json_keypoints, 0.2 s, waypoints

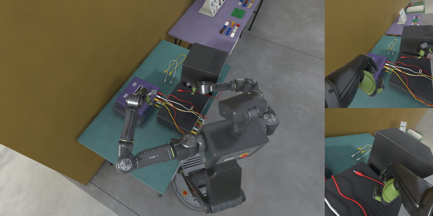R 525 -2 192, 13 23 -96, 91 -41 2, 11, tips 17 29 107, 17 66 108, 6 43 74, -10 41 66, -21 39 59. L 381 337 418, -1 -42 -91, -100 1 0, 11, tips 18 -29 106, 17 -65 107, 6 -43 74, -10 -40 66, -21 -39 60. Base. Camera -252 436 1391, 49 -13 -86, -26 -96 0
{"right": {"points": [509.7, -29.7, 308.0, 510.9, 4.7, 192.0, 538.8, -7.7, 192.6], "thumb": [17.4, 29.0, 106.6], "index": [17.4, 65.8, 107.8], "middle": [6.3, 43.4, 73.9], "ring": [-9.7, 40.5, 65.6], "little": [-21.3, 39.3, 59.4]}, "left": {"points": [381.8, 387.5, 527.1, 365.8, 337.2, 418.2, 396.4, 337.0, 418.1], "thumb": [17.8, -28.7, 106.4], "index": [17.5, -65.2, 107.5], "middle": [6.3, -43.4, 74.2], "ring": [-10.0, -39.9, 65.9], "little": [-20.9, -38.8, 59.9]}, "base": [0.0, 0.0, 0.000]}

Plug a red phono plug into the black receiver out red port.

{"right": {"points": [540.1, -1.9, 283.9, 540.9, 33.4, 168.1, 569.0, 20.8, 168.6], "index": [17.2, 65.5, 107.8], "middle": [6.3, 43.1, 73.7], "ring": [-9.8, 40.5, 65.1], "little": [-21.6, 39.8, 58.9]}, "left": {"points": [381.9, 387.1, 527.1, 365.9, 336.9, 418.2, 396.5, 336.7, 418.2], "thumb": [17.7, -28.8, 106.2], "index": [17.7, -65.4, 107.2], "middle": [6.2, -43.6, 74.5], "ring": [-10.2, -40.3, 65.4], "little": [-21.0, -39.2, 59.6]}}
